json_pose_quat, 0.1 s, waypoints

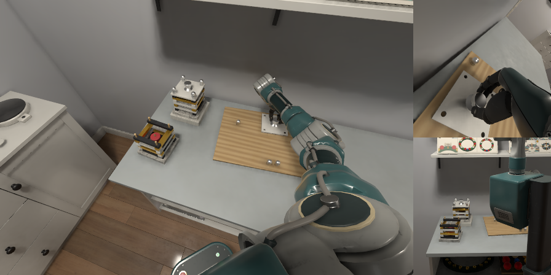R 473 -591 48, -2 -1 -100, -61 -79 2, 26, tips 17 25 125, 21 67 127, 5 65 126, -10 40 66, -21 39 60. Base. Head -26 54. Camera 119 -38 672, 53 -26 -81, -44 -90 0
{"arm": {"position": [0.473, -0.591, 0.048], "rotation": [0.007, 0.947, -0.322, -0.007], "gripper": 0.026, "thumb": [0.017, 0.025, 0.125], "index": [0.021, 0.067, 0.127], "middle": [0.005, 0.065, 0.126], "ring": [-0.010, 0.040, 0.066], "little": [-0.021, 0.039, 0.060]}, "base": [0.000, 0.000, 0.000], "head": [-0.459, 0.936]}

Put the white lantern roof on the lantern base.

{"arm": {"position": [0.482, -0.573, 0.098], "rotation": [0.007, 0.971, -0.240, -0.006], "gripper": 0.012, "thumb": [0.017, 0.048, 0.119], "index": [0.020, 0.056, 0.124], "middle": [0.005, 0.054, 0.121], "ring": [-0.010, 0.041, 0.067]}, "head": [-0.456, 0.936]}
